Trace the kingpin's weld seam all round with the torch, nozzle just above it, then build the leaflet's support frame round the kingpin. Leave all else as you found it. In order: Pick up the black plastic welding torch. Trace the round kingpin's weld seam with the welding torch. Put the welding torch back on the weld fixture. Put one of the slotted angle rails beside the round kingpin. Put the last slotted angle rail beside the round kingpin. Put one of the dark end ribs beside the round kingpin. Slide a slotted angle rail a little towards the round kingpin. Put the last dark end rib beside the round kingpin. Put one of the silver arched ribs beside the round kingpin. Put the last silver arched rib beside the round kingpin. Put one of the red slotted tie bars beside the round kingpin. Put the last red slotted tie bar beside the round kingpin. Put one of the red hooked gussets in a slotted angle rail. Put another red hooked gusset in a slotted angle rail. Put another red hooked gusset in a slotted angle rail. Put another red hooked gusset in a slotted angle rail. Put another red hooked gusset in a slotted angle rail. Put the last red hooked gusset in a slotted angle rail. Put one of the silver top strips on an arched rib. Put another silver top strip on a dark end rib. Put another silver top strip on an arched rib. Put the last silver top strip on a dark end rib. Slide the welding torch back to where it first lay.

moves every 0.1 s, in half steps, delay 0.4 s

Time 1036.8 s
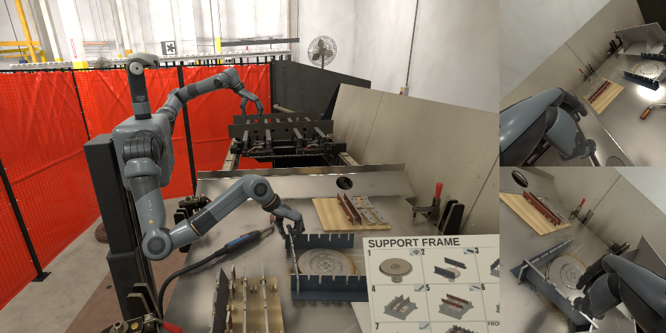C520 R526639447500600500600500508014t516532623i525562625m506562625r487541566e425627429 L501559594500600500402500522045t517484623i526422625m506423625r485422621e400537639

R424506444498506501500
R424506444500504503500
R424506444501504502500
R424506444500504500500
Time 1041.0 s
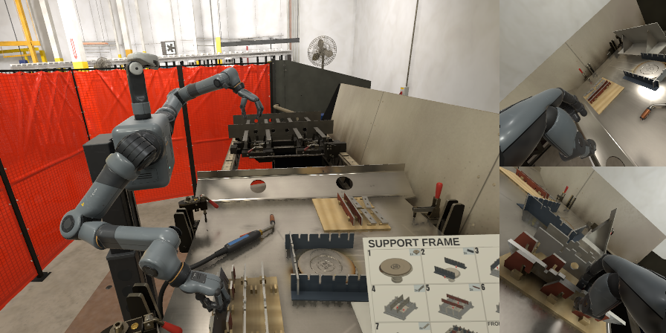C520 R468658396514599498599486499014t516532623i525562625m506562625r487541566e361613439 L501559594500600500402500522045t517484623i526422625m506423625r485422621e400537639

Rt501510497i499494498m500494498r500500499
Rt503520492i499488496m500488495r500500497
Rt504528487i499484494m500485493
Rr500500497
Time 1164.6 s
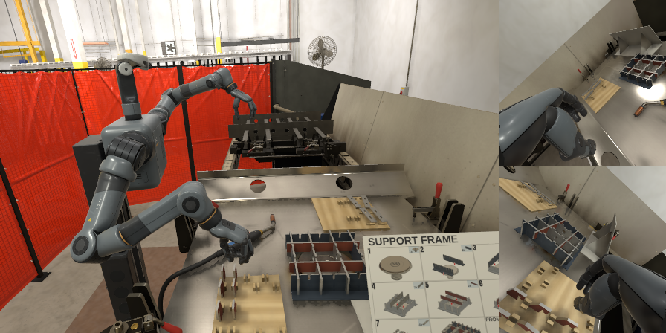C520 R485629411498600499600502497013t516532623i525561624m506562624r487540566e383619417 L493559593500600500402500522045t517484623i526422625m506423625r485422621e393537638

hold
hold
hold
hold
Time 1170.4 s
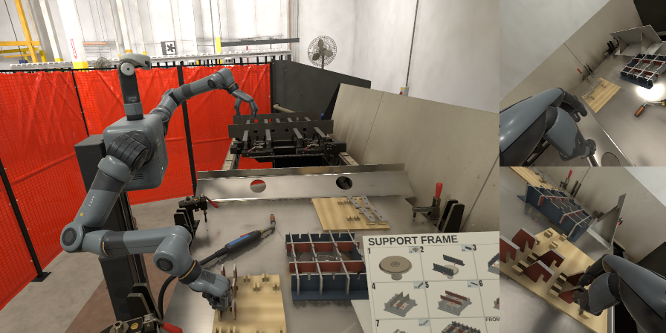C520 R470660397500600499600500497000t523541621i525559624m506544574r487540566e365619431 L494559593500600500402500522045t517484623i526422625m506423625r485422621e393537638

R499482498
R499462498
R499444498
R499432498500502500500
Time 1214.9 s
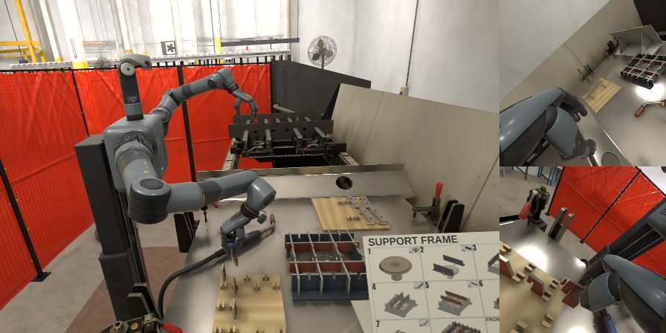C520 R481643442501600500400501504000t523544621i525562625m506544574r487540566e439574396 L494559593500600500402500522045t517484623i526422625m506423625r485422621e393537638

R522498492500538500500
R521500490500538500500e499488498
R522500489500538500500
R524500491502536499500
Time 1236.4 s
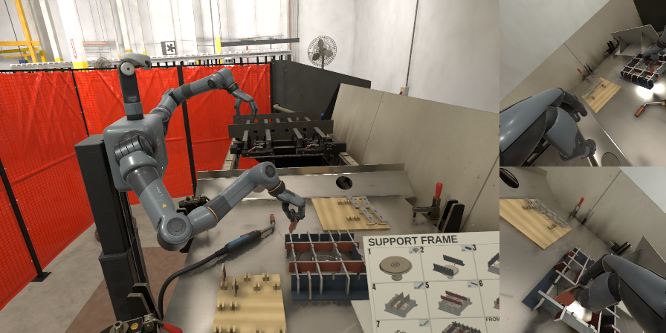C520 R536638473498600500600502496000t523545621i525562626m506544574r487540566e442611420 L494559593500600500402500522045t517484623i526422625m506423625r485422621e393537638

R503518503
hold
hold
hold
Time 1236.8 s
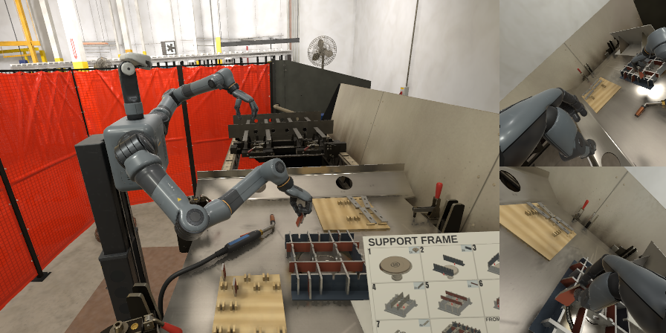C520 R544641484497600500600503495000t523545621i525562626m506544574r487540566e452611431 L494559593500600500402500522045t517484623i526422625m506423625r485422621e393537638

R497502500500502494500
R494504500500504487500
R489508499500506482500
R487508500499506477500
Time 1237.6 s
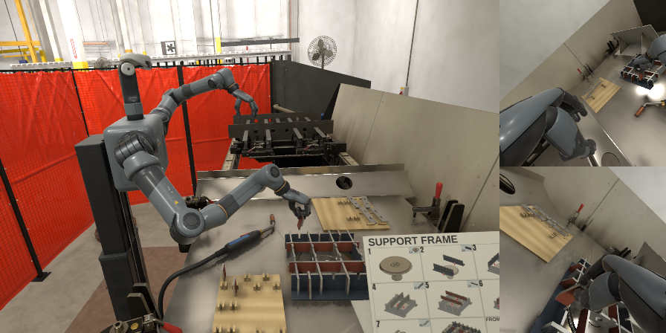C520 R543644484508600500599492492000t523545621i525562626m506544574r487540566e448613430 L494559593500600500402500522045t517484623i526422625m506423625r485422621e393537638

R496504501499502493500
hold
hold
R500498500
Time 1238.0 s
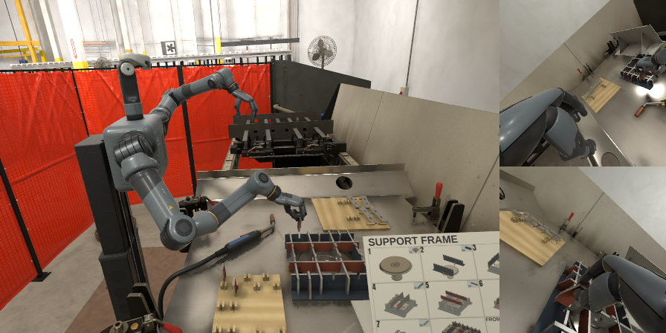C520 R541646484523597498596477488000t523544621i525562626m506544574r487540566e442617428 L494559593500600500402500522045t517484623i526422625m506423625r485422621e393537638

R500500500
R500510500
R499522498502498499500
R499530498
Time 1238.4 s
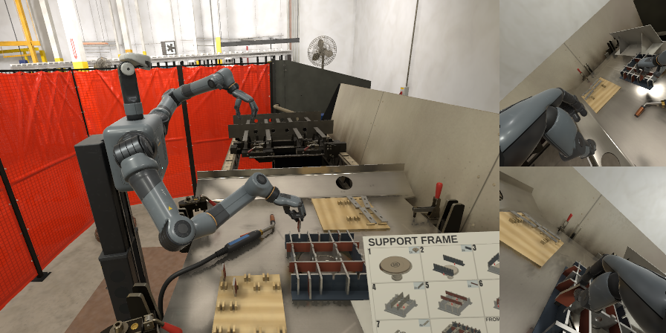C520 R541646484525597497596475487000t523544621i525562626m506544574r487540566e441618428 L494559593500600500402500522045t517484623i526422625m506423625r485422621e393537638

R499530498
R498526501
R500520500
R500516500
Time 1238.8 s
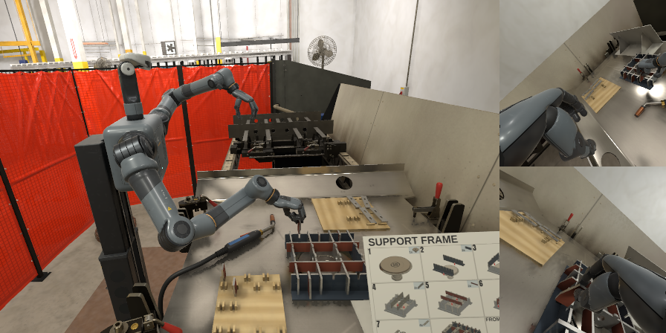C520 R541650484526597498596474488000t523544621i525562626m506544574r487540566e440618428 L494559593500600500402500522045t517484623i526422625m506423625r485422621e393537638

R500514500
R499510498
hold
R500498500
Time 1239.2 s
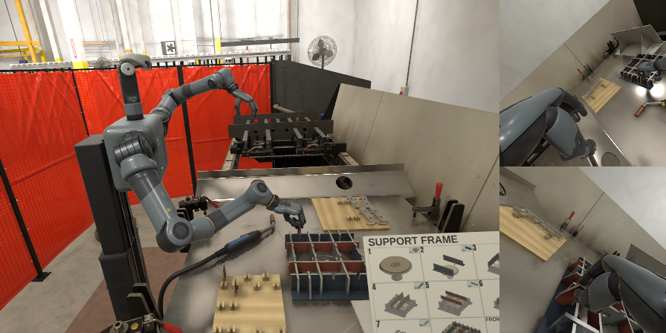C520 R541655484526597498596474488000t523545621i525562626m506544574r487540566e438619429 L494559593500600500402500522045t517484623i526422625m506423625r485422621e393537638

hold
hold
hold
hold
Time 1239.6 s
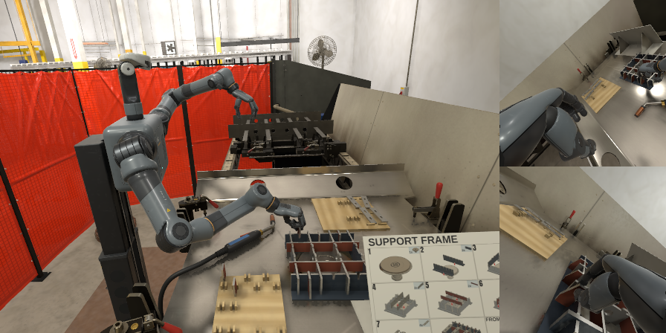C520 R541657484526597498596474488000t523544621i525562626m506544574r487540566e438620429 L494559593500600500402500522045t517484623i526422625m506423625r485422621e393537638

hold
hold
hold
hold
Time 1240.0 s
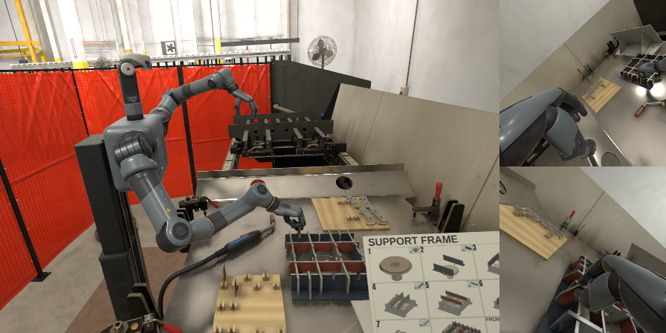C520 R541657484526597498596474488000t523544621i525562626m506544574r487540566e438620429 L494559593500600500402500522045t517484623i526422625m506423625r485422621e393537638

hold
hold
hold
hold
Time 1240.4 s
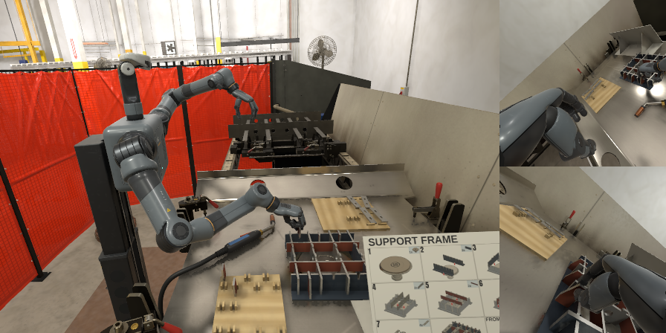C520 R541657484526597498596474488000t523544621i525562626m506544574r487540566e438620429 L494559593500600500402500522045t517484623i526422625m506423625r485422621e393537638

hold
hold
R500506500
R499512498
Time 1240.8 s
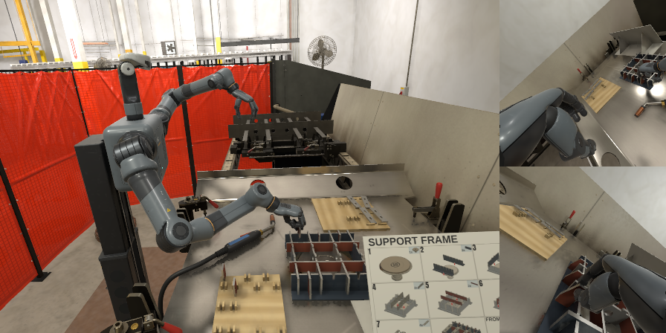C520 R541657484526597498596474488000t523544621i525562626m506544574r487540566e438620429 L494559593500600500402500522045t517484623i526422625m506423625r485422621e393537638

R499512498502502499500
R499510496
R499508496
R499508496e502496493
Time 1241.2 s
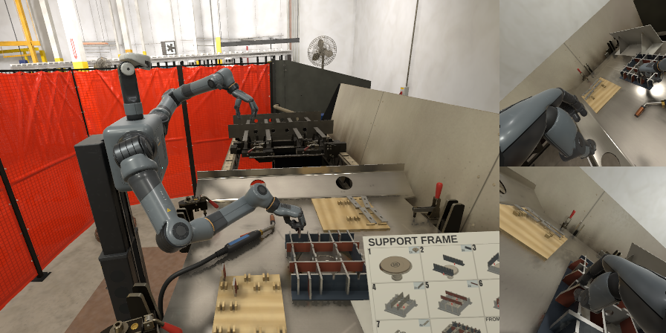C520 R541657484526597498596474488000t523544621i525562626m506544574r487540566e438620429 L494559593500600500402500522045t517484623i526422625m506423625r485422621e393537638

R500510497
R500510500
hold
R500502500
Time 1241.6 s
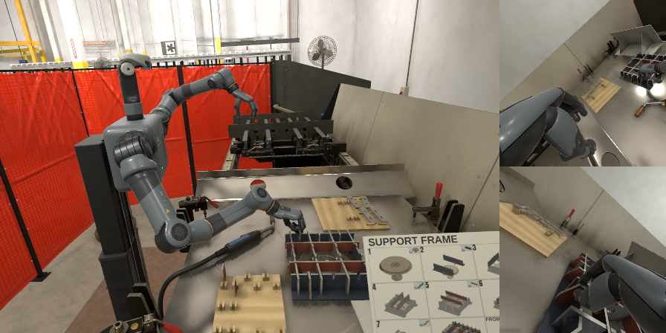C520 R541660483526597498596474487000t523544621i525562626m506544574r487540566e437621429 L494559593500600500402500522045t517484623i526422625m506423625r485422621e393537638

hold
hold
hold
R500502500501500504500
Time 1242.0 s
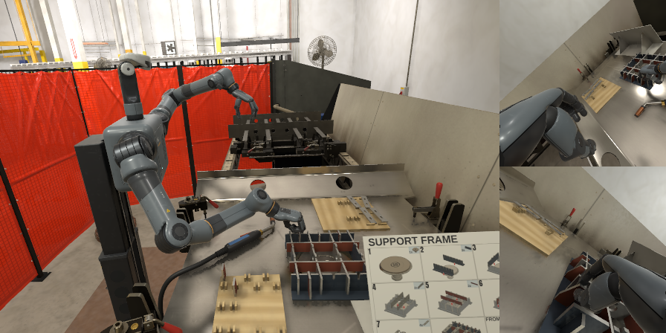C520 R541661483526597498596474487000t523544621i525562626m506544574r487540566e437620429 L494559593500600500402500522045t517484623i526422625m506423625r485422621e393537638

R502504499501500510500
R503506500500500513500
R503508500502500514500
R502508499500500513500
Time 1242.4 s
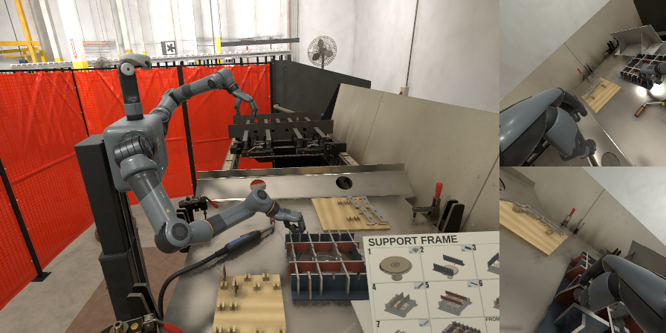C520 R541662483526597499596474487000t523544621i525562626m506544574r487540566e437620429 L494559593500600500402500522045t517484623i526422625m506423625r485422621e393537638

R500506500501500510500
hold
hold
hold
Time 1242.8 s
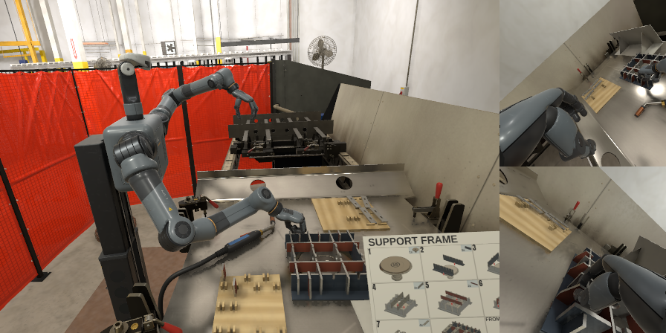C520 R541663483517599499598483487000t523544621i525562626m506544574r487540566e440620430 L494559593500600500402500522045t517484623i526422625m506423625r485422621e393537638

hold
Rt499493502i500502500
Rt500492502
Rt501491502i500502500
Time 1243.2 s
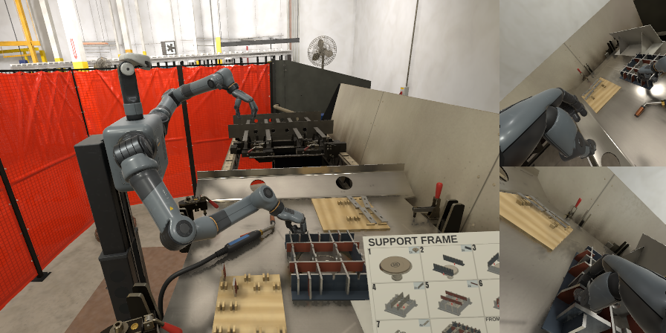C520 R541663483514599500598486487000t523545621i525562626m506544574r487540566e441619431 L494559593500600500402500522045t517484623i526422625m506423625r485422621e393537638

Rt502492502i500502500
Rt502491502i500501500
Rt501491502i500500499
R496504501t500491502i500499500
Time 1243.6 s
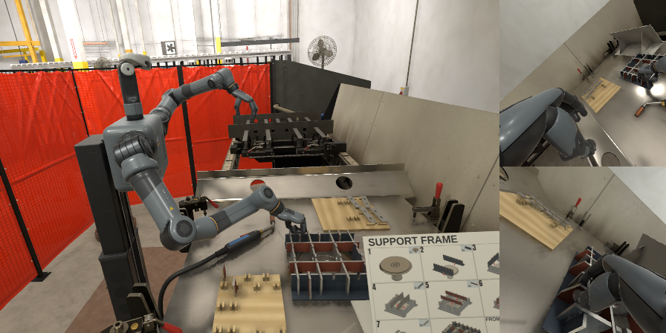C520 R541663483514599499598486487000t523541622i525563626m506544574r487540566e441619431 L494559593500600500402500522045t517484623i526422625m506423625r485422621e393537638

Rt498491501i500498499
Rt496492501i500498499
Rt495492501
Rt494492502i500499500
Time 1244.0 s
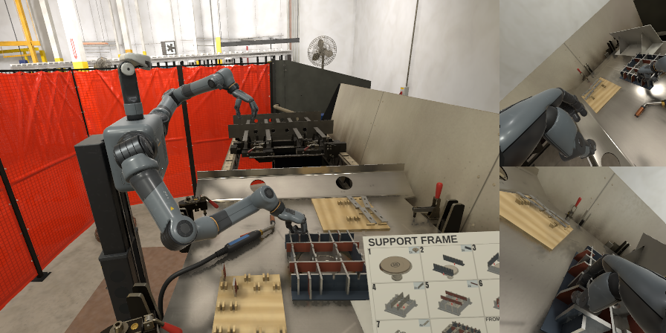C520 R541663483513599500598487486000t525538623i525564626m506544574r487540566e441619431 L494559593500600500402500522045t517484623i526422625m506423625r485422621e393537638

hold
Rt497493502
R496498498t500493501
R496482498t503493501
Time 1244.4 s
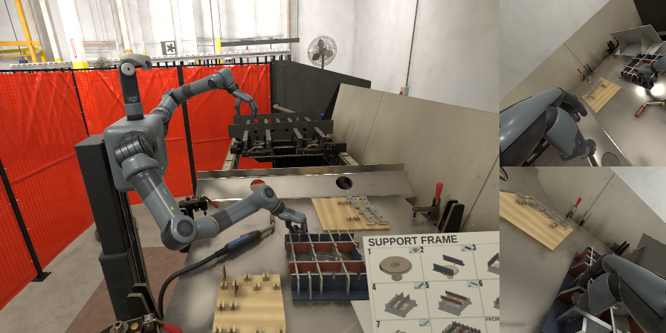C520 R542663483513599500598487486000t523537622i525562625m506544574r487540566e441619431 L494559593500600500402500522045t517484623i526422625m506423625r485422621e393537638

R494462500t503493501
R494442500t504495501
R495434497500498500500t500498501
R492438494498496501500t499499500e506482479
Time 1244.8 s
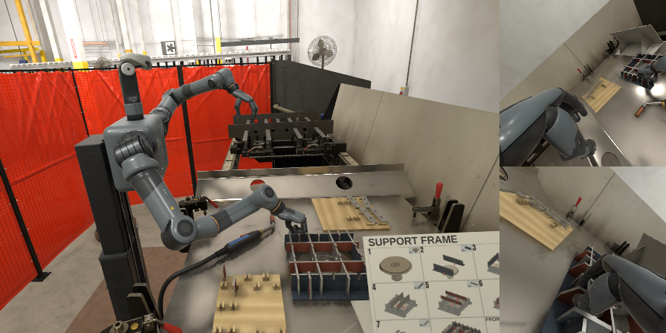C520 R541663483513599500598487486001t521535623i525562625m506544574r487540566e441619431 L494559593500600500402500522045t517484623i526422625m506423625r485422621e393537638

R487452490498490501500e500482472
R484472490498476501500t499500500e489482462
R481490487498466501500e481482456
R479496484498464501500e477478451
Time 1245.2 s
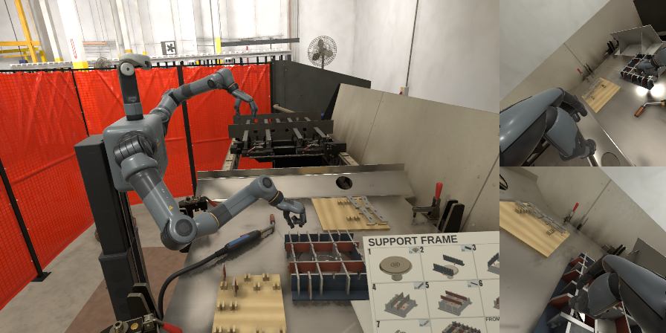C520 R540651483514599500598487488008t524528625i525562625m506544574r487540566e442617429 L494559593500600500402500522045t517484623i526422625m506423625r485422621e393537638

R475500482500464503500
R475500482500464503500
R475500482500464503500
R472500482500464503500
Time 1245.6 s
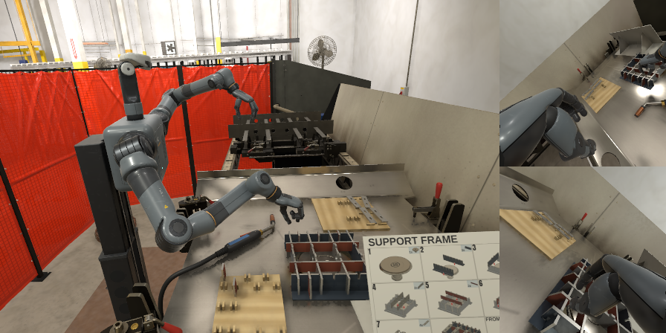C520 R537645481513599501599487507008t522528624i525562625m506544574r487540566e440613421 L494559593500600500402500522045t517484623i526422625m506423625r485422621e393537638

R472498482500462500500
R472500482498464501500
R472500482500464503500
R475500482500462503500
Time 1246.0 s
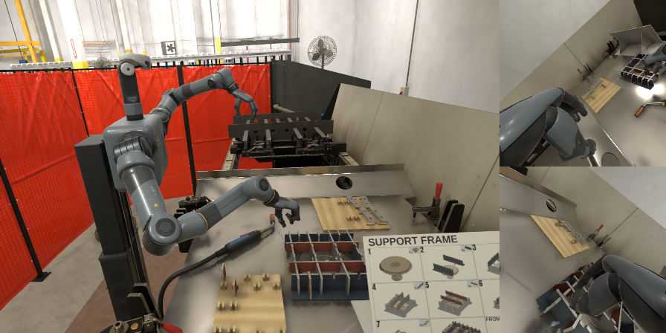C520 R531645477511599503594489533008t522528625i525562625m506544574r487540566e436608411 L494559593500600500402500522045t517484623i526422625m506423625r485422621e393537638

R475500482500462503500
R473500483500464503500
R472500482498464501500
R472498482497464503500
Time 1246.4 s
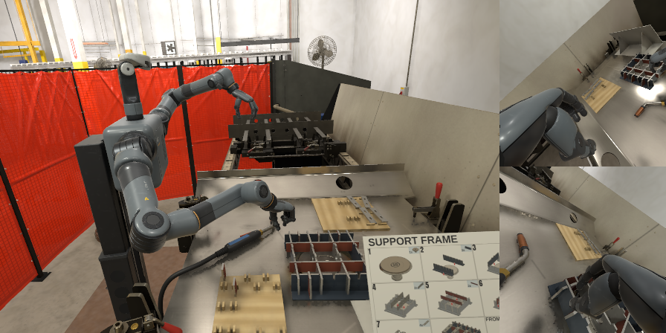C520 R525645474509599505581489558008t522528625i525562625m506544574r487540566e432598402 L494559593500600500402500522045t517484623i526422625m506423625r485422621e393537638

R472498482498462504500
R473498483500462503500
R473500483500462503500
R473500483498462504500
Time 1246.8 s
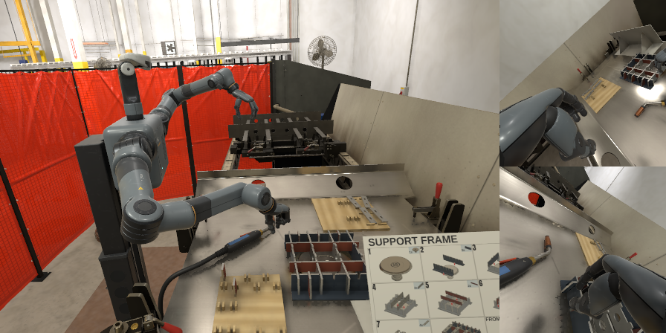C520 R519645470507600506563491577008t522528625i525562625m506544574r487540566e431587396 L494559593500600500402500522045t517484623i526422625m506423625r485422621e393537638

R473498483497462503500
R473498483498464501500
R473500483500464503500
R473500483500462503500
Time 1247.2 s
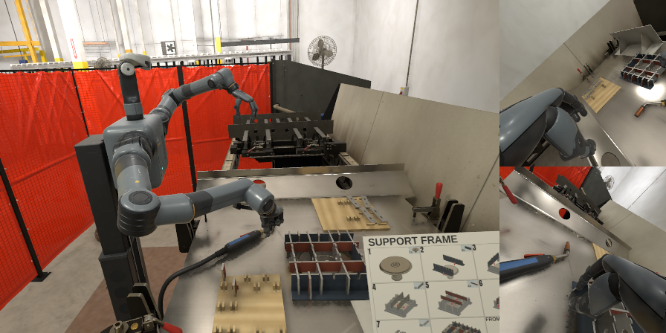C520 R513644467504600507539492592008t522528625i525562625m506544574r487540566e431581394 L494559593500600500402500522045t517484623i526422625m506423625r485422621e393537638

R473498483498462501500
R473498483498462501500
R473500483497462500500
R471500485497464500500e506494500
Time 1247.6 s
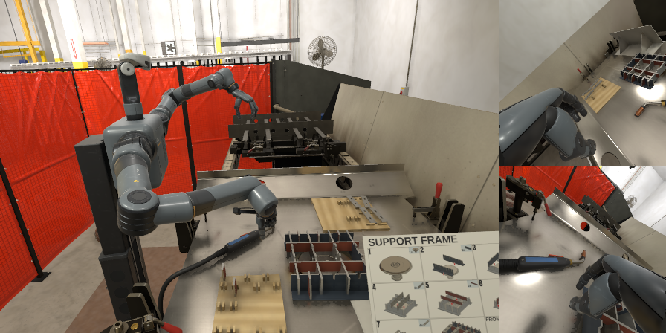C520 R507644463501600507513493599008t522528625i525562625m506544574r487540566e431580394 L494559593500600500402500522045t517484623i526422625m506423625r485422621e393537638

R471500485497464500500e508490501
R473498483500462500500e507496502
R473498483500464500500
R471500485497464500500
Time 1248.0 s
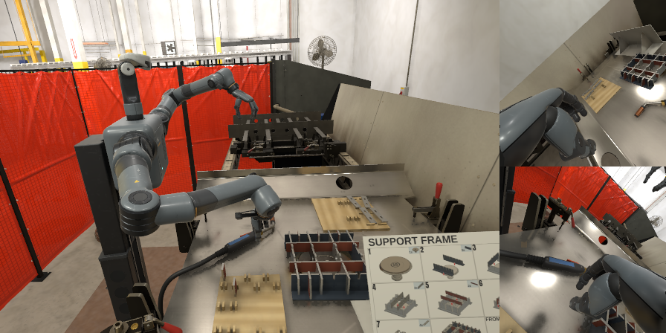C520 R501644460500600506485494599008t522528625i525562625m506544574r487540566e432581395 L494559593500600500402500522045t517484623i526422625m506423625r485422621e393537638

R473500483497462500500
R473498483499462498500
R471498485499464498500
R471498485497464500500
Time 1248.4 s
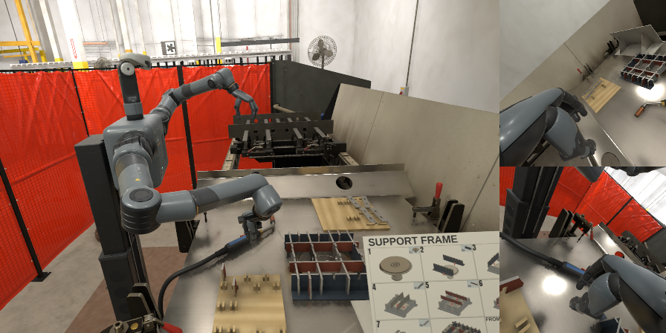C520 R495643456499600505459495591008t522528625i525562625m506544574r487540566e433579395 L494559593500600500402500522045t517484623i526422625m506423625r485422621e393537638

R473500483497464500500
R473498483497464500500
R471498485498462501500
R471498485500462500500
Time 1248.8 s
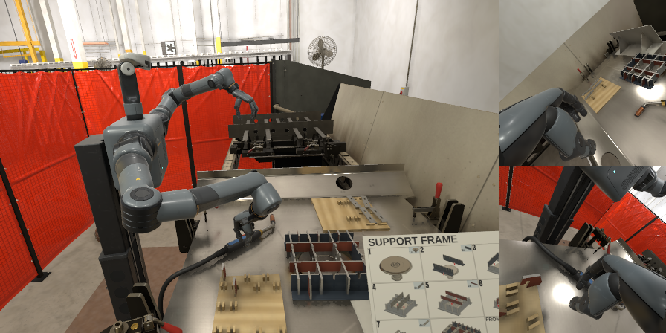C520 R489643453500600504435497576008t522528625i525562625m506544574r487540566e433579395 L494559593500600500402500522045t517484623i526422625m506423625r485422621e393537638

R473500486499464498500
R471500485497464500500
R473498483497464500500
R474498485499464498500
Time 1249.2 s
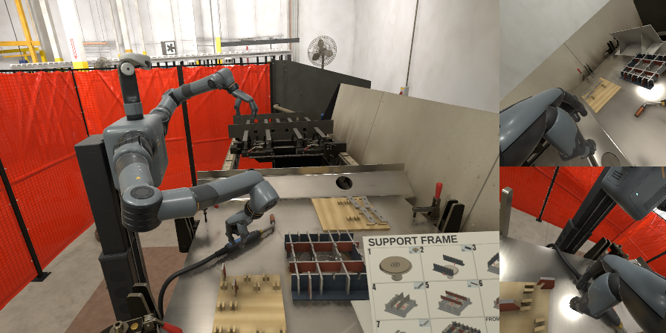C520 R483643449499600503417498555008t522528625i525562625m506544574r487540566e434578395 L494559593500600500402500522045t517484623i526422625m506423625r485422621e393537638

R480500488499462498500
R485502492497462500500
R485506492497468500500
R481514490500476500500
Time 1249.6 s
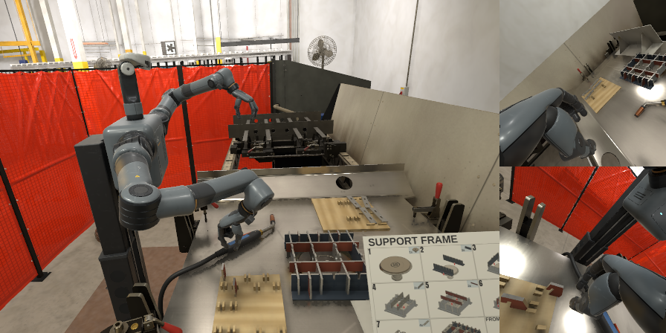C520 R477643446500600501405499531008t522528625i525562625m506544574r487540566e433576394 L494559593500600500402500522045t517484623i526422625m506423625r485422621e393537638

R478524490500486500500
R485532492
R492528494
R496516498500500500500
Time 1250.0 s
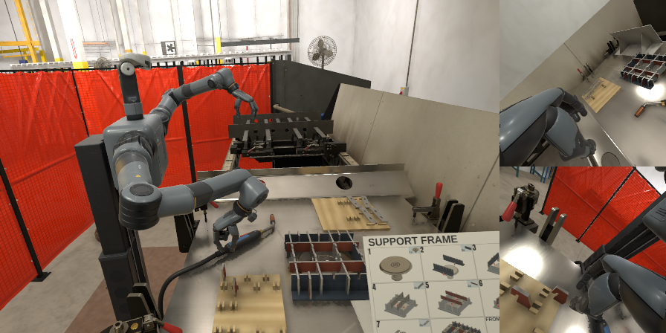C520 R474644444500600500400500506008t522528625i525562625m506544574r487540566e433576394 L494559593500600500402500522045t517484623i526422625m506423625r485422621e393537638

hold
hold
hold
R496514501
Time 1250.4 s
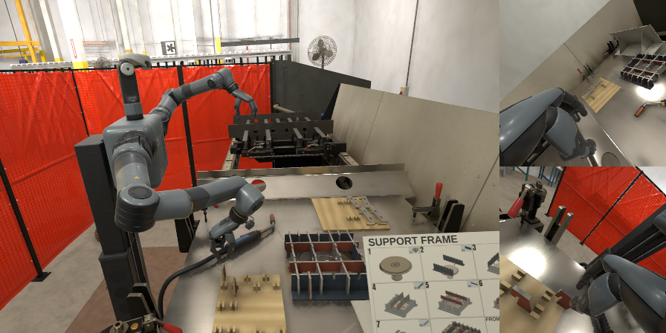C520 R471649442500600500400500502008t522528625i525562625m506544574r487540566e431577393 L494559593500600500402500522045t517484623i526422625m506423625r485422621e393537638

R494530502500502497500
R494534502
R496532501
R500530500
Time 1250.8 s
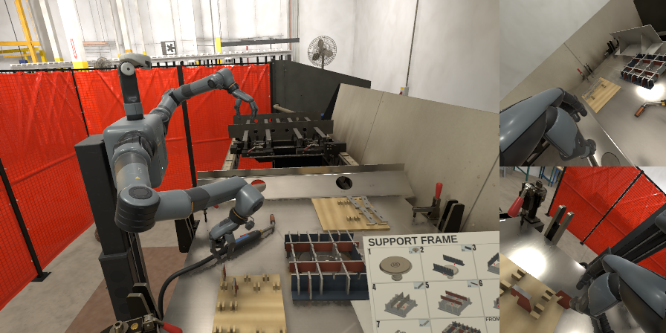C520 R471650442500600500400500502008t522528625i525562625m506544574r487540566e431578394 L494559593500600500402500522045t517484623i526422625m506423625r485422621e393537638

R500524500
R500514500
hold
hold
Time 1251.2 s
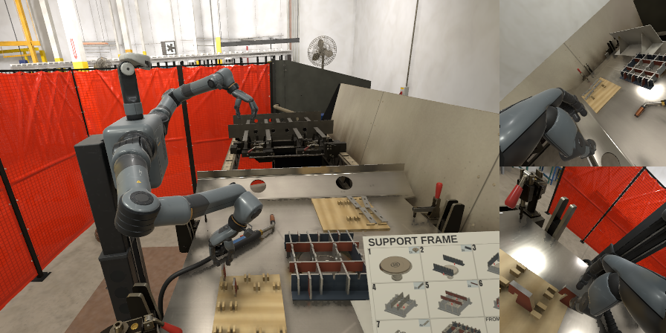C520 R470657442501600501400501503008t522528625i525562625m506544574r487540566e431581394 L494559593500600500402500522045t517484623i526422625m506423625r485422621e393537638

hold
Rt500510498i499495498
Rt501511497
Rt501511497i500495498
Rt501510497i500495498
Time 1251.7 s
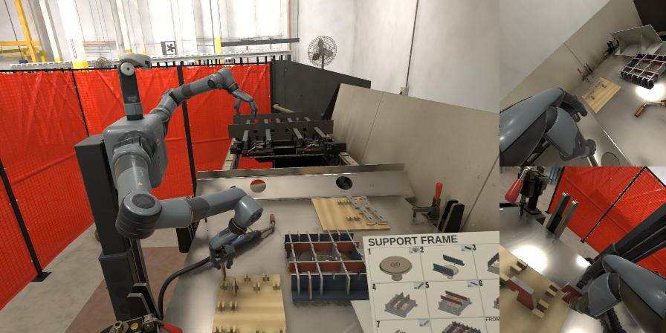C520 R470660442501600501400501503008t522528625i525562625m506544574r487540566e431583395 L494559593500600500402500522045t517484623i526422625m506423625r485422621e393537638

Rt501509497
Rt501510496
hold
Rt500508497i499494498
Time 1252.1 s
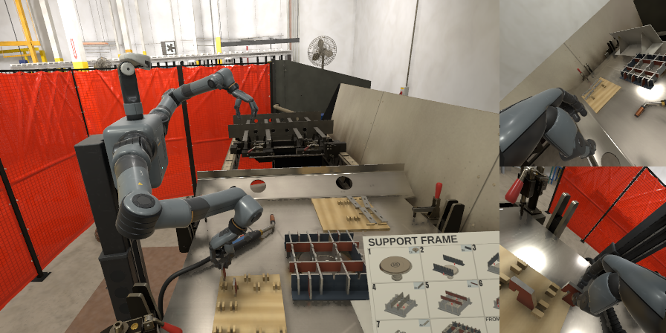C520 R470660442501600501400501503000t523538622i524557623m506544574r487540566e431583395 L494559593500600500402500522045t517484623i526422625m506423625r485422621e393537638

hold
hold
R500482500
R500462500
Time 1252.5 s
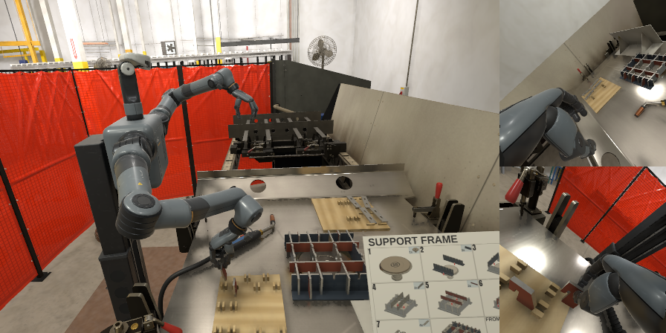C520 R470660442501600501400501503000t523541621i525559623m506544574r487540566e431583395 L494559593500600500402500522045t517484623i526422625m506423625r485422621e393537638

R499444498
R499432498
R502424499
R506426498500504500500
